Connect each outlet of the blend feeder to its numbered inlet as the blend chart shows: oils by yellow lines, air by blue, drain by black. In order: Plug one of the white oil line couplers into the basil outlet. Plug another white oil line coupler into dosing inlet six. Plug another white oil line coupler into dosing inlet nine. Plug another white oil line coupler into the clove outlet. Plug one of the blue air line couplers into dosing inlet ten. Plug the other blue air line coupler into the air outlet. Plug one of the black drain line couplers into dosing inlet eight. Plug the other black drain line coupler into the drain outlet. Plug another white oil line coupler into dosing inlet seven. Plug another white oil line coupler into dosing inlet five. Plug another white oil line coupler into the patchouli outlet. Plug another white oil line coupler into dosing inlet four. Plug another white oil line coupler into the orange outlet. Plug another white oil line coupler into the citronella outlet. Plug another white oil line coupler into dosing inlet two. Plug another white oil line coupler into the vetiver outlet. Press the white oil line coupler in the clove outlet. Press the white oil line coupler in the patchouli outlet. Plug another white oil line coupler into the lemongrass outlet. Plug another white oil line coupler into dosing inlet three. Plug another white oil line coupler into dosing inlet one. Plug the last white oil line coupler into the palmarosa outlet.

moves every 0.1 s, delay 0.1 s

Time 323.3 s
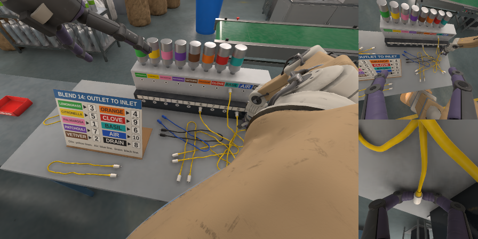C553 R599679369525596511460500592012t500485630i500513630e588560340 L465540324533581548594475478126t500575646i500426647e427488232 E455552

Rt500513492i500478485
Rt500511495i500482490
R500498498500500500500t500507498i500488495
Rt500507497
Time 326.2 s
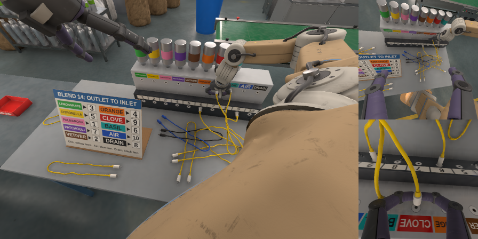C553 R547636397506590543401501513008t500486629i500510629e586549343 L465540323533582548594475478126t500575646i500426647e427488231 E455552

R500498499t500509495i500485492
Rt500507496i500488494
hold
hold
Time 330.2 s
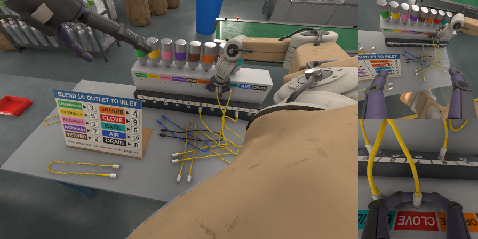C553 R548636404506592539401500516007t500486628i500510629e583551345 L465540324533581548594475478126t500575646i500426647e427488232 E455552

hold
hold
R500497498
R500498498
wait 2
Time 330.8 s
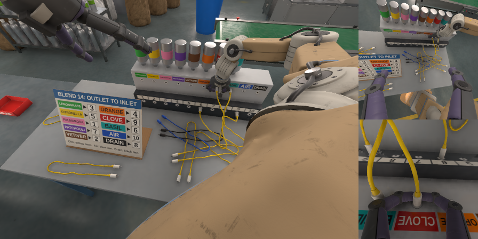C553 R548636403506592540401500516007t500486628i500510629e583551345 L465540323533582548594475478126t500575646i500426647e427488232 E455552

hold
Rt500514491i500478484
Rt500506497i500489495
Rt500499500i500499500
Rt500497500i500502500
Rt500496500i500504500
Rt500493501i500510500
Rt500493501i500511500
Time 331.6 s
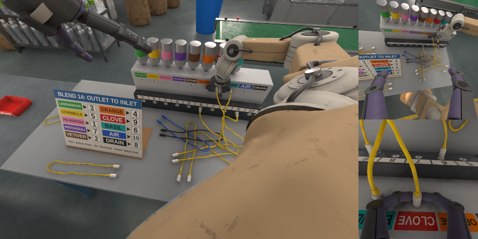C553 R548636403506592539401500516013t500483628i500512629e583551345 L465540323533581548594475478126t500575646i500426647e427488232 E455552

Rt500497501i500507501
Rt500500501
Rt500502501i500500501
R500497497
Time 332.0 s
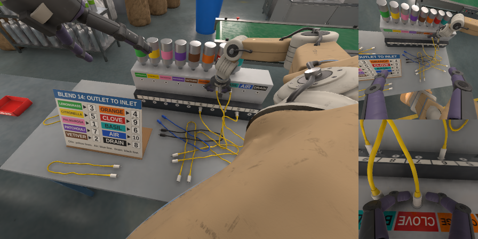C553 R548636403506592539401500516027t500477630i500522630e583551345 L465540323533582548594475478126t500575646i500426647e427488232 E455552

R497490481501498500500
R492481461501496500500
R482481453501489500500
R470487457501482500500
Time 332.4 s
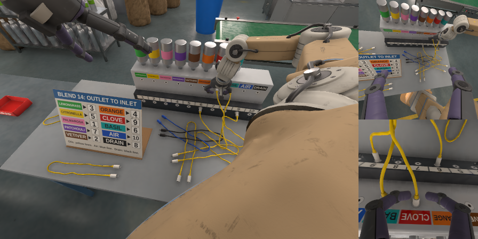C553 R546632393505591541401500512026t500479630i500521631e587548343 L465540323533582548594475478126t500575646i500426647e427488231 E455552

R456493476502479500500
R446496495502479500500
R442505505502479500500
R445516507502480500500
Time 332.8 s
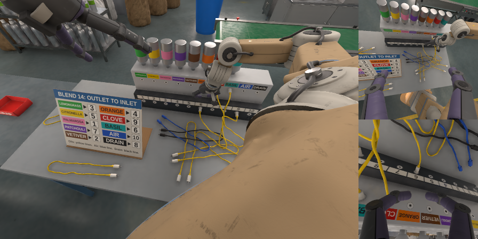C553 R526630387492590543402500482026t500479630i500521631e583550345 L465540324533582548594475478126t500575646i500426647e427488232 E455552

R448525505502480501500
R450529503502481501500
R450532503502480501500
R450532505503480502500e467522502
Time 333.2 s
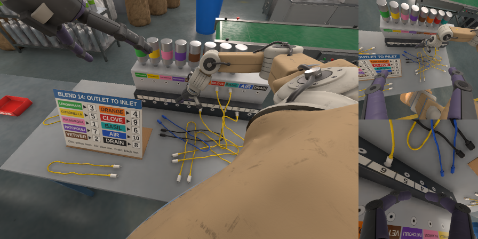C553 R504641389480589541411500455026t500479630i500521631e571561348 L465540323533582548594475478126t500575646i500426647e427488232 E455552

R451532505503481502500
R451532505503481502500
R456537504502481502500
R463539504502483502500
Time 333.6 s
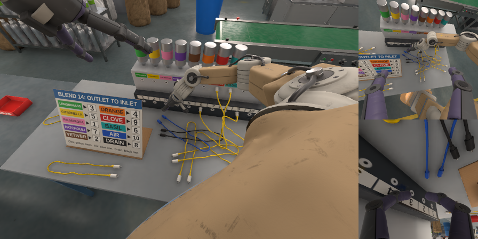C553 R483656391468588535427500432026t500479630i500521631e556570348 L465540323533582548594475478126t500575646i500426647e427488232 E455552

R478528502502489502500
R492510499
R500501498501499501500
hold
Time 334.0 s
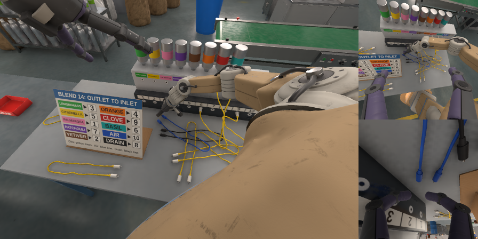C553 R475666392462587532436500423026t500479630i500521631e544576346 L466540323533581548594475478126t500575646i500426647e428488232 E455552

hold
hold
hold
R493506488503503498500
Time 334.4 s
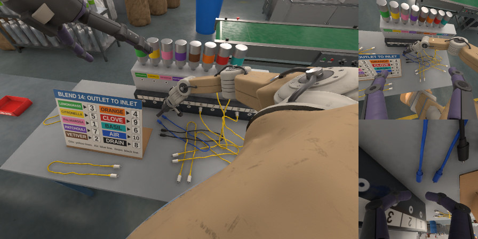C553 R475666392461587532437500423026t500479630i500521631e544576346 L465540323533582548594475478126t500575646i500426647e427488232 E455552

R486514477505506496500
R482518471505507495500
R483517474505506496500
R490516483504504497500
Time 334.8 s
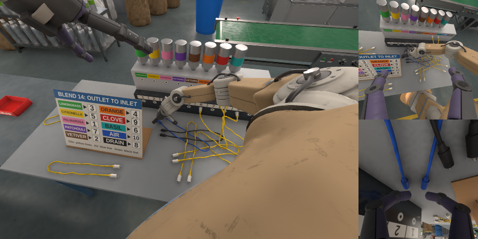C553 R469672384468586539431508428026t500479630i500521631e539581342 L465540323533582548594475478126t500575646i500426647e427488232 E455552

R497513492
R500508498
R500504498499499501500
R497501494496496504500
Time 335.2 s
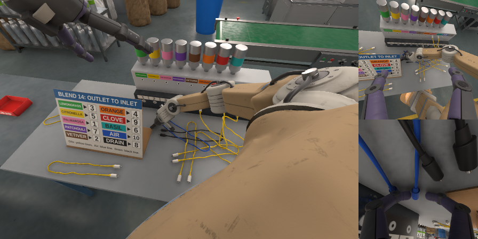C553 R468678382471586542430510430026t500479630i500521631e534585338 L466540324533582548594475478126t500575646i500426647e428488232 E455552

R495499492493493507500
R496499494494495505500
R500500498497499502500
R501499500500501501500
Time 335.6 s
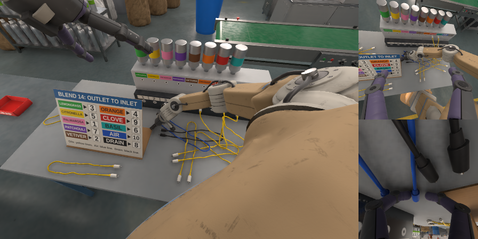C553 R466679380463587533434500425025t500479630i500521630e535585339 L466540324533582548594475478126t500575646i500426647e428488232 E455552

hold
R501499499t500499500
Rt500504500i500495500
hold
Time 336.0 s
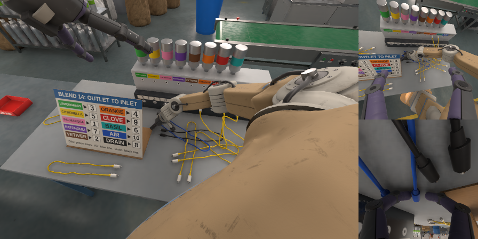C553 R466679380462586534433500425025t500479630i500521630e536585339 L466540324533581548594475478126t500575646i500426647e428488232 E455552

hold
Rt500503500i500496500
Ri500496501
Rt500502501i500496501
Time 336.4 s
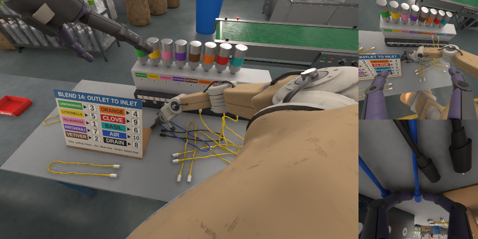C553 R466679380463586534433500425015t500484630i500515630e536585339 L466540324533582548594475478126t500575646i500426647e428488232 E455552

Rt500498500i500500501
Rt500506496i500490494
Rt500513492i500480486
Rt500518488i500474479
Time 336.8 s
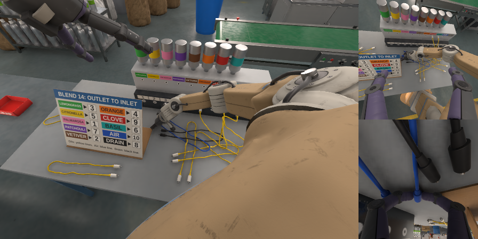C553 R466679380463586534433500425011t500485629i500512629e536585339 L465540324533581548594475478126t500575646i500426647e428488232 E455552

Rt500514492i500479486
Rt500511495i500482490
Rt500507497i500487494
hold
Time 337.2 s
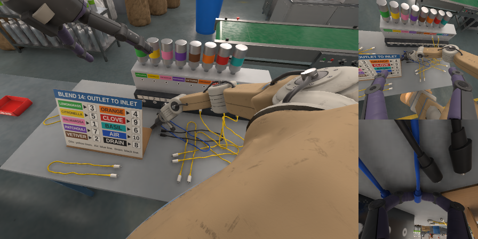C553 R466679380463586534433500425010t500486628i500512629e536585339 L466540323533582548594475478126t500575646i500426647e428488232 E455552

Ri500487493
R501494498
R503472497500502500500
R507450495500504500500
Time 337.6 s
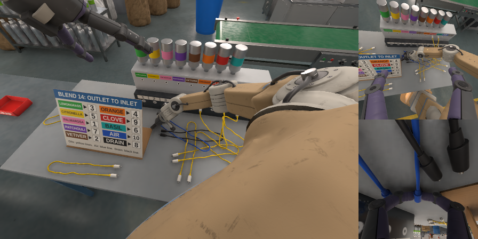C553 R467677380463587534433500426010t500486629i500512630e536585339 L466540324533581548594475478126t500575646i500426647e428488232 E455552

R521446486500508500500t500509496i500485492e537478518
R537457477500511500500t500511494i500482489
R548471470499511499500t500512493i500480487
R553482467499510499500t500514490i500478484
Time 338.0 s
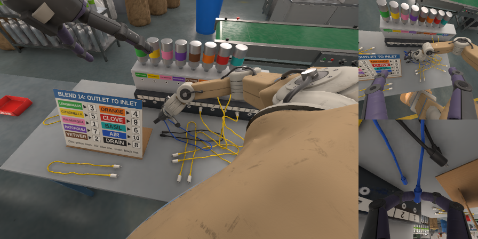C553 R477658374467586538425500434009t500486629i500512630e552577345 L466540323533581548594475478126t500575646i500426647e428488232 E455552

R555487465499511500500t500516489i500476482
R555487466500511500500t500518487i500474479
R556487466500510499500
R557488465499510499500t500520487i500472479
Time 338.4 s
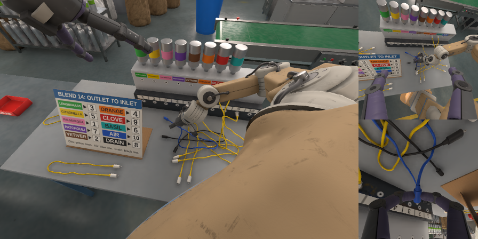C553 R500652360473586543415500447009t500486630i500512630e570572344 L465540324533581548594475478126t500575646i500426647e427488232 E455552

R555488465499510500500
R554489466499510500500
R546491473500509500500
R538494480500507500500i500471477
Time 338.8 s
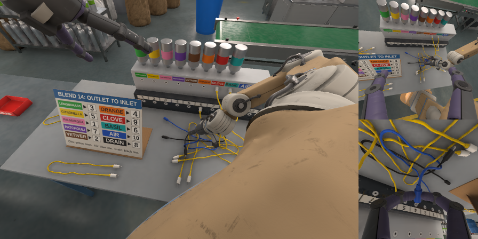C553 R523648347479587545409500459009t500487630i500512631e586562340 L465540324533581548594475478126t500575646i500426647e427488232 E455552

R532495486500506500500
R535495488500506500500
R549496489501508500500
R562497490502509499500
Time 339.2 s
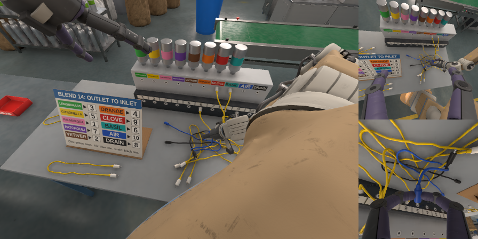C553 R537646341484588545405499468009t500487630i500512631e595556335 L465540324533581548594475478126t500575646i500426647e427488232 E455552

R567497491502510499500
R566498493502511499500
R564496496501511500500
R562494502501511500500
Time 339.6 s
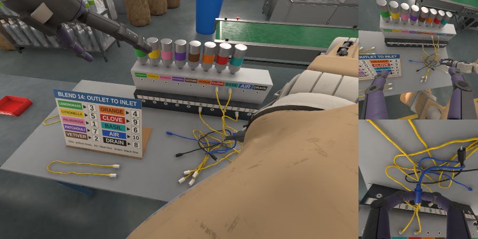C553 R565646338491587548402500483008t500487630i500512631e599549333 L465540324533581548594475478126t500575646i500426647e427488232 E455552

R556493517500512499500
R549498531500513499500
R540510541500512499500
R531524543500512499500
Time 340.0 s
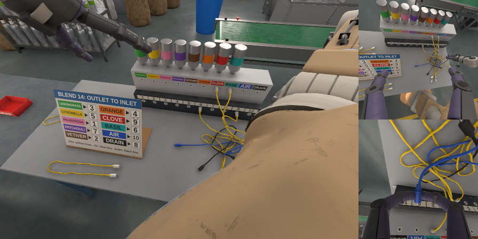C553 R587645348499587549400499499008t500487630i500512631e597536336 L465540324533581548594475478126t500575646i500426647e427488232 E455552

R522536544499513499500
R513540543499511499500
R509534548499508499500
R507523546500505499500
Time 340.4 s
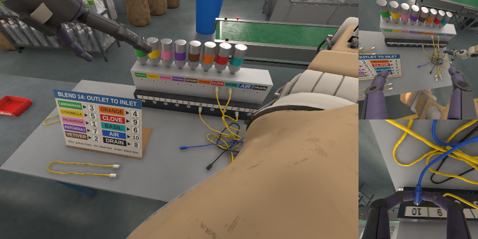C553 R596661367507587548401500515008t500487630i500512631e597541335 L465540324533581548594475478126t500575646i500426647e427488232 E455552

R505510528
hold
R500498499t500516487i500474480
Rt500513490i500478485
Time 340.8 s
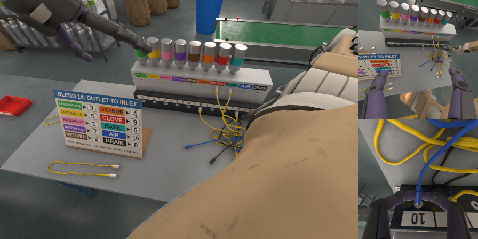C553 R597666377509587548402500518008t500487630i500512631e597548335 L465540324533582548594475478126t500575646i500426647e427488232 E455552

R499499499500500500500t500510493i500483490
Rt500508494i500485491
hold
R500498498t500509494
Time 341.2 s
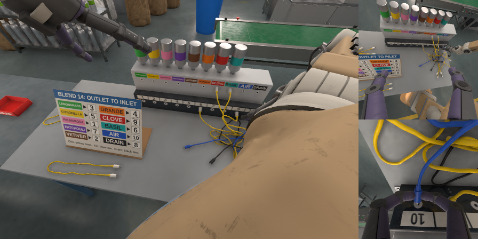C553 R597666378509587548402500518009t500486630i500512631e597548335 L465540324533582548594475478126t500575646i500426647e427488232 E455552

hold
hold
hold
hold
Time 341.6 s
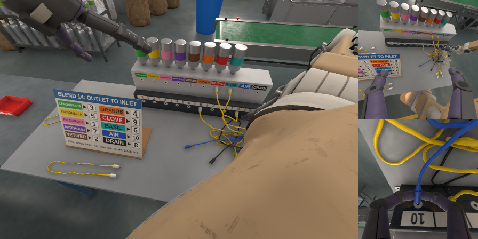C553 R597666377509587548402500518009t500486630i500512631e597548335 L465540324533581548594475478126t500575646i500426647e427488232 E455552

R500498500497500500500
R500498501493499501500
R501497502490499502500t500510494i500484490
R500497502489499502500t500512492i500481488
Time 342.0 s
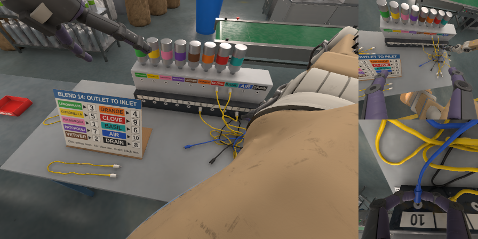C553 R597666378508590542402500517009t500486630i500512631e597547335 L465540324533581548594475478126t500575646i500426647e427488232 E455552

R500497501488499502500t500514491i500478485
R500497501488499502500t500516489i500476482
R501497501488499502500t500517488i500474480
R500497502488499502500t500519486i500472477
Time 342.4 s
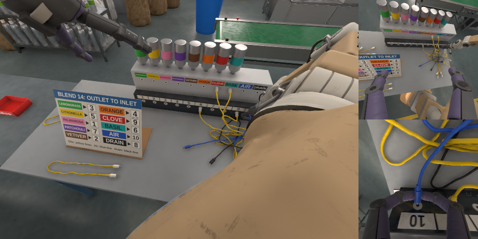C553 R597665378505596527401500516009t500486630i500512631e596546336 L465540324533581548594475478126t500575646i500426647e427488232 E455552

R500498503491499501500
R501498504495500501500
R501498504t500517487i500473479
R501498504t500514490i500477484
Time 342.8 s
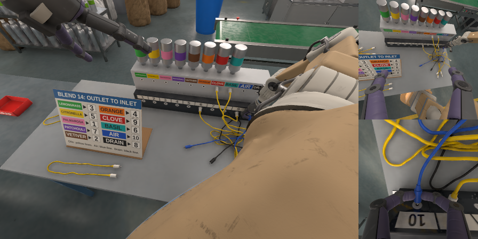C553 R597665380502599516401500516009t500487630i500512631e595549337 L465540324533582548594475478126t500575646i500426647e427488232 E455552

R501498505t500511493i500482489
R501497507i500481488
R501497508501500499500t500514491i500478485
R502497510t500515489i500476482
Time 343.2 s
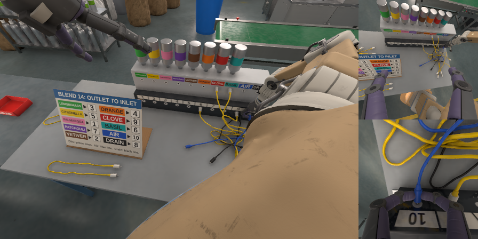C553 R598665382502599515401500516009t500487630i500512631e594550337 L465540324533581548594475478126t500575646i500426647e427488232 E455552

R502497512t500517488i500473480
R503497514t500519486i500471477
R502497514
R502496514
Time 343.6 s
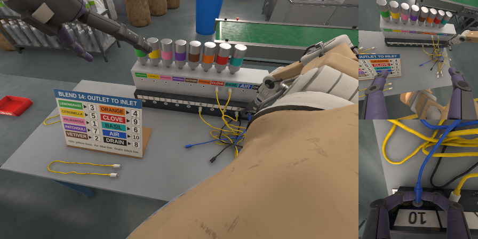C553 R598666384503599514401501516008t500487629i500512630e594553338 L465540324533581548594475478126t500575646i500426647e427488234 E455552

R502496512t500518487
R501496508
R501496506
hold
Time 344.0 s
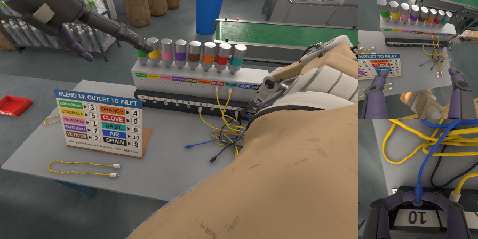C553 R598666384503599515401501516008t500487629i500512631e594553338 L465540324533581548594475478126t500575646i500426647e427488234 E455552

hold
hold
R500495504501500499500
R500495502500500500500
R500495502498500500500
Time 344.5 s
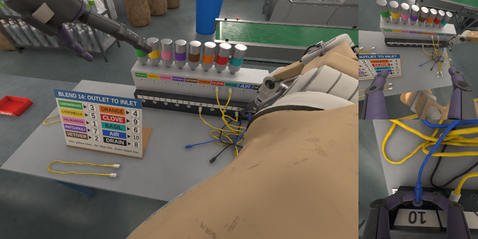C553 R598666383503599515401501516008t500487630i500512631e594552338 L465540324533581548594475478126t500575646i500426647e427488233 E455552

R500494502497499501500
R500494503
R501494505500500500500
R501495507
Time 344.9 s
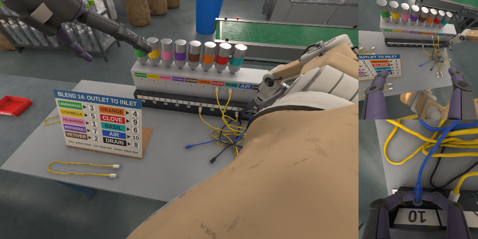C553 R598665382502599510401501515008t500487630i500512631e593553338 L465540324533581548594475478126t500575646i500426647e427488232 E455552

R501495509
R501495509
R502495509
hold
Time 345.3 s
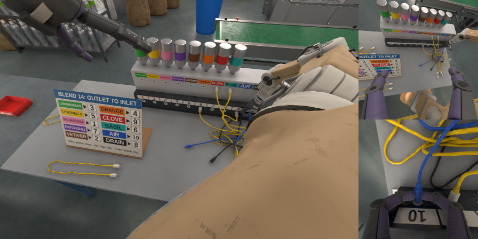C553 R598665383502600509401501516008t500487630i500512631e592554339 L465540324533581548594475478126t500575646i500426647e427488233 E455552

hold
hold
hold
hold
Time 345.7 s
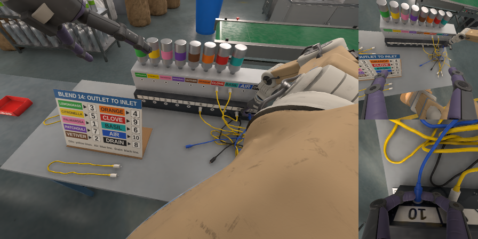C553 R598665384502600510401501516008t500487630i500512631e592554338 L465540324533582548594475478126t500575646i500426647e427488233 E455552

R500498499500500500500
hold
hold
R500498499
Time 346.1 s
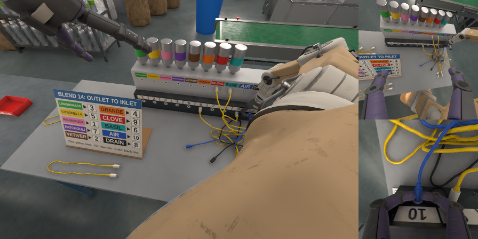C553 R598665383502600509401501516008t500487630i500512631e592554338 L465540324533582548594475478126t500575646i500426647e427488232 E455552

R500498498
hold
R500498498500500500500
hold
Ri500472478
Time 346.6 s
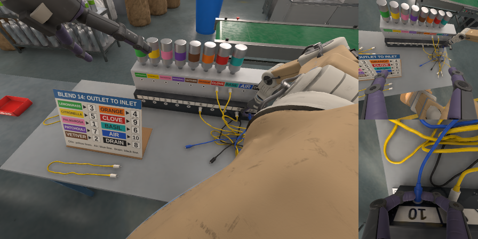C553 R598665383502600509401501516008t500487630i500512631e592554338 L465540324533582548594475478126t500575646i500426647e427488232 E455552

Rt500509494i500485491
Rt500499500i500499500
Rt500497500i500502500
Rt500496500i500504500
Rt500491501i500509500
Rt500492500i500509499
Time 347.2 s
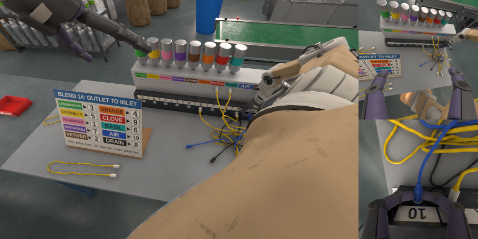C553 R598665383502600509401501516013t500484630i500514631e593554338 L465540324533581548594475478126t500575646i500426647e427488232 E455552

Rt500496500
Ri500502500
Rt500501500
Rt500501500
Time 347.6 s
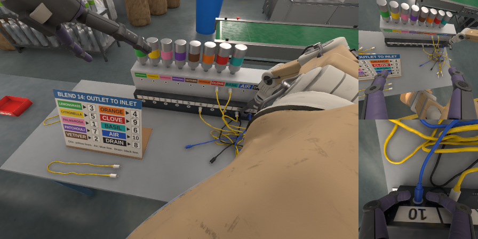C553 R598665383502600509401501516028t500477630i500522630e592554338 L465540323533582548594475478126t500575646i500426647e426488232 E455552

R499491490502498500500i500499500
R497479478503496500500
R495471468502494500500
R491463462502486500500
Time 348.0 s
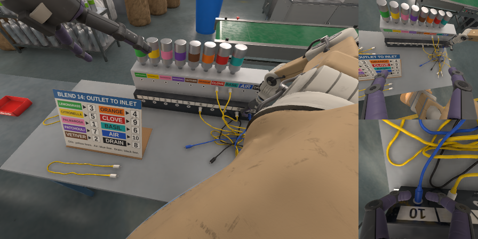C553 R598662379503599511401501513026t500478630i500522631e595546337 L465540323533582548594475478126t500575646i500426647e426488231 E455552

R488457459503476500500
R477457464503470501500
R463465473503467501500
R449478480503468502500
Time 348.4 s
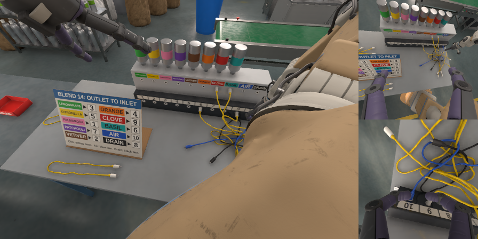C553 R592646365499599516401502484026t500478630i500521631e594522336 L465540324533582548594475478126t500575646i500426647e426488232 E455552

R441491483503470502500
R437497484503472502500
R436499483502472502500
R436499482502472503500
